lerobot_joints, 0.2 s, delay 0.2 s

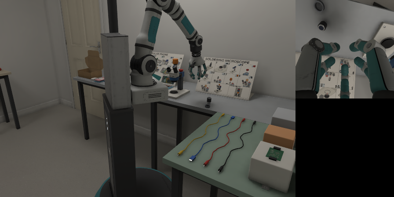R joints -21 10 122 6 35 -65, 504 190 957, 19 14 -97, 13 98 16, 43, tips 0 -30 146, 28 -9 147, 18 24 146, -17 24 146, -29 -10 147. Torso joints 637. Base. Camera -276 -1143 1336, 28 90 -34, 95 -30 -2
{"j1.pos": -21.2, "j2.pos": 9.9, "j3.pos": 122.3, "j4.pos": 6.3, "j5.pos": 34.9, "j6.pos": -65.4, "grip.pos": 27, "thumb_x.pos": 0.0, "thumb_y.pos": -29.8, "thumb_z.pos": 146.2, "index_x.pos": 28.1, "index_y.pos": -9.2, "index_z.pos": 146.7, "middle_x.pos": 17.6, "middle_y.pos": 23.9, "middle_z.pos": 146.4, "ring_x.pos": -17.3, "ring_y.pos": 24.1, "ring_z.pos": 146.5, "little_x.pos": -28.6, "little_y.pos": -9.6, "little_z.pos": 146.5, "t1.pos": 637.0, "forward.pos": 0.0, "left.pos": 0.0, "turn_left.pos": 0.0}

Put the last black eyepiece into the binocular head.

{"j1.pos": -14.9, "j2.pos": 25.2, "j3.pos": 108.6, "j4.pos": 1.7, "j5.pos": 43.4, "j6.pos": -71.1, "grip.pos": 28, "thumb_x.pos": 0.0, "thumb_y.pos": -29.6, "thumb_z.pos": 146.7, "index_x.pos": 28.5, "index_y.pos": -8.9, "index_z.pos": 146.2, "middle_x.pos": 17.8, "middle_y.pos": 23.7, "middle_z.pos": 146.2, "ring_x.pos": -17.2, "ring_y.pos": 23.8, "ring_z.pos": 146.3, "little_x.pos": -27.6, "little_y.pos": -8.6, "little_z.pos": 146.5, "t1.pos": 637.0, "forward.pos": 0.0, "left.pos": 0.0, "turn_left.pos": 0.0}
